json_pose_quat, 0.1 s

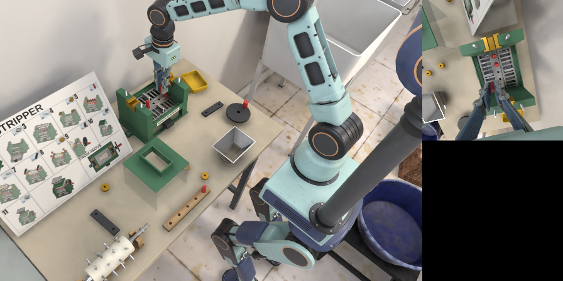R 574 94 927, -1 0 -100, 100 0 -1, 11. Base. Camera -7 683 1749, 31 -52 -80, -75 -64 13
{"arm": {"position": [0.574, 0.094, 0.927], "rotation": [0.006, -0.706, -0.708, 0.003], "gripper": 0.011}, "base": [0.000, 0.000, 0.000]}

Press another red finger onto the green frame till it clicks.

{"arm": {"position": [0.595, 0.083, 0.906], "rotation": [0.002, -0.707, -0.708, 0.000], "gripper": 0.000}}
